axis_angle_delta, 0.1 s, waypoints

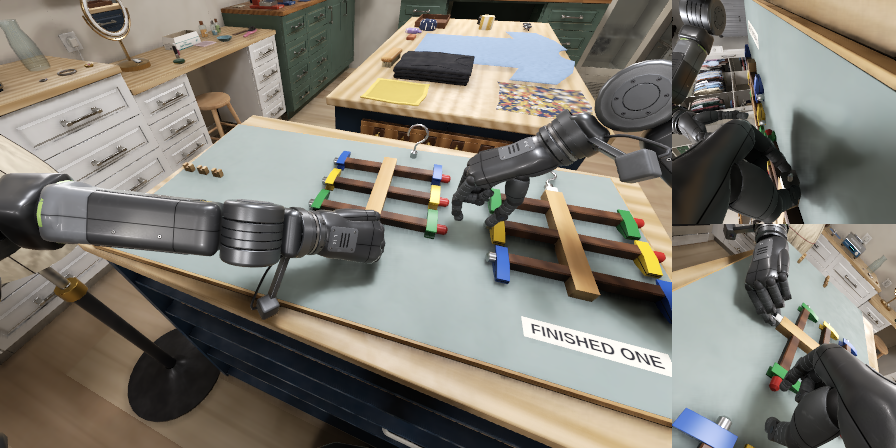R 510 -165 72, 0 0 -100, 16 99 0, 20, tips 15 23 124, 15 71 125, 6 43 74, -10 41 65, -22 40 59. L 481 13 30, 78 -15 -61, 18 98 -1, 6, tips 16 -32 124, 16 -61 125, 7 -45 63, -10 -43 56, -22 -42 51. Base. Camera 156 12 393, 69 11 -72, 14 -99 -2

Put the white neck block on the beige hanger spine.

right position: 0.8 0.2 0.8; rotation: 0.06 0.23 -0.97 8.8; gripper: 2.0; thumb: 0.0 0.0 0.0; index: 0.0 0.0 0.0; middle: 0.0 0.0 -0.1; ring: 0.0 0.0 0.0; little: 0.0 0.0 0.0
left position: 0.0 0.0 0.0; rotation: 0.57 0.82 -0.01 0.4; gripper: 0.4; thumb: 0.0 0.0 0.0; index: 0.0 0.0 0.0; middle: 0.0 0.0 0.0; ring: 0.0 0.0 0.0; little: 0.0 0.0 0.0
base: 0.0 0.0 0.0
